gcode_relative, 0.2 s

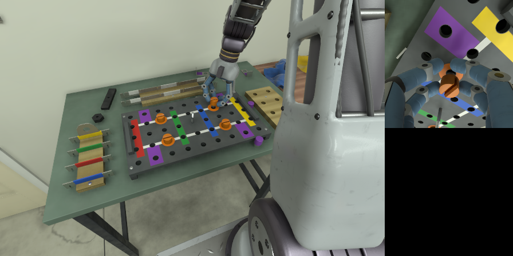R 775 -104 41, -4 20 -98, -77 -63 -10, 7, tips 19 -14 144, 18 10 143, -18 20 146, -18 -19 146. Camera 300 163 461, 64 -23 -73, -34 -94 0

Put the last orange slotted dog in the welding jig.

G91 G1 X-0.4 Y0.1 Z-5.4 A-0.3 B0.1 C0.0 S7.3
